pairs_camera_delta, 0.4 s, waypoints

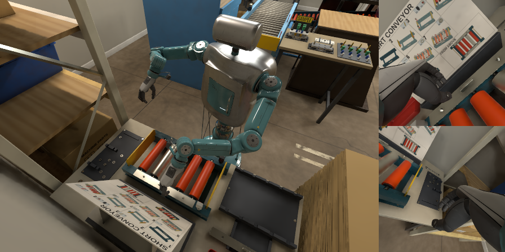R -237 -159 1065, -1 64 76, -77 49 -42, 34, tips 15 23 124, 21 71 125, 4 72 125. L -94 275 817, -4 69 72, 52 -60 60, 27, tips 15 -26 125, 21 -67 126, 4 -67 125. Base. Camera 941, 1 -65 -76

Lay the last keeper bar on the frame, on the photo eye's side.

R: position x=+0 y=+0 z=+0 grip=+1 thumb thumb_x=+0 thumb_y=-1 thumb_z=+0 middle middle_x=+0 middle_y=+0 middle_z=+0 | L: position x=+81 y=+32 z=-47 rotation rx=+0.6 ry=-0.2 rz=-1.0 grip=-1 thumb thumb_x=+0 thumb_y=+0 thumb_z=+0 index index_x=+0 index_y=+0 index_z=+0 middle middle_x=+0 middle_y=+0 middle_z=+0 | base forward=+0 left=+0 turn_left=+0.0
